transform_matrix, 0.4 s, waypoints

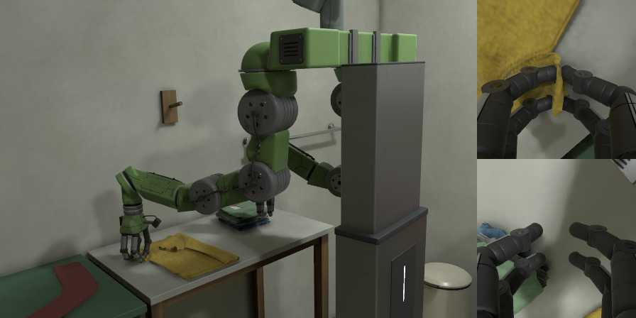R 387 -132 90, 0 0 -100, -56 83 0, 27, tips 18 -21 146, 18 21 146, -18 21 147, -18 -21 147. L 558 298 11, 1 0 -100, -44 90 0, 0, tips 18 10 143, 18 -5 142, -18 -8 142, -18 8 143. Base. Camera -606 999 579, 69 -70 -20, -72 -70 -4
right matrix: -0.829 -0.559 -0.001 0.387 -0.559 0.829 -0.003 -0.132 0.003 -0.002 -1.000 0.090; gripper: 0.027; thumb: 0.018 -0.021 0.146; index: 0.018 0.021 0.146; middle: -0.018 0.021 0.147; ring: -0.018 -0.021 0.147
left matrix: -0.900 -0.436 0.006 0.558 -0.436 0.900 0.003 0.298 -0.007 0.000 -1.000 0.011; gripper: 0.000; thumb: 0.018 0.010 0.143; index: 0.018 -0.005 0.142; middle: -0.018 -0.008 0.142; ring: -0.018 0.008 0.143
base: 0.000 0.000 0.000

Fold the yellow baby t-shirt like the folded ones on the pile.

right matrix: -0.829 -0.559 -0.001 0.388 -0.559 0.829 -0.004 -0.132 0.003 -0.002 -1.000 0.090; thumb: 0.019 -0.021 0.146; middle: -0.018 0.022 0.147
left matrix: -0.916 -0.400 0.000 0.557 -0.400 0.916 0.003 0.290 -0.001 0.003 -1.000 0.024; thumb: 0.018 -0.014 0.129; index: 0.018 0.025 0.121; middle: -0.018 0.025 0.121; ring: -0.018 -0.027 0.120
